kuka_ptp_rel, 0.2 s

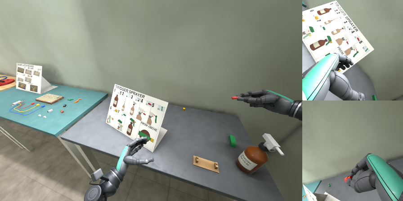R joints 74 98 -82 107 165 -21 0, 500 -349 1203, 35 89 -30, 93 -36 0, 0, tips 16 37 124, 16 56 126, 6 45 64, -10 42 58, -22 41 52. L joints -35 10 -11 127 94 -18 -2, 352 42 1019, 36 -93 0, -93 -36 1, 82, tips 15 2 124, 21 -95 125, 4 -95 125, -12 -96 122, -28 -96 107. Torso joints 367. Base. Camera 99 8 1444, 82 6 -56, 7 -100 0

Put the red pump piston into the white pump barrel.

R: PTP_REL {A1 -0.10, A2 0.11, A3 0.21, A4 0.39, A5 -0.41, A6 0.26, A7 0.41}
L: PTP_REL {A1 -0.17, A2 -0.07, A3 0.28, A4 0.05, A5 0.52, A6 -0.27, A7 -0.39}
L: GRIP(82.4)
SET_base({forward 4.6, left -15.6, turn_left -4.73})
